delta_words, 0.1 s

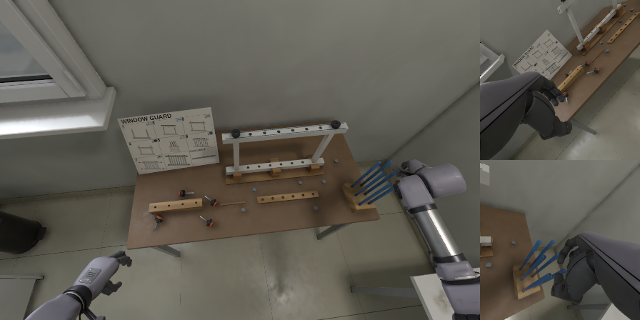R 551 676 310, 0 100 0, 62 0 78, 8, tips 16 30 108, 22 62 109, 5 44 74, -11 40 66, -27 37 60. L -357 728 23, 1 100 0, -15 0 -99, 41, tips 15 -19 124, 23 -74 125, 5 -75 126, -11 -40 66, -27 -38 59. Base. Head -6 60. Camera 990, 0 87 50, 100 0 0

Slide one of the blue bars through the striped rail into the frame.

R down 8 away 1t499499501i500500500m500500500r500500500l500500500 L close 1t500500500i500500500m500499500r500500499l500500500 B500500500
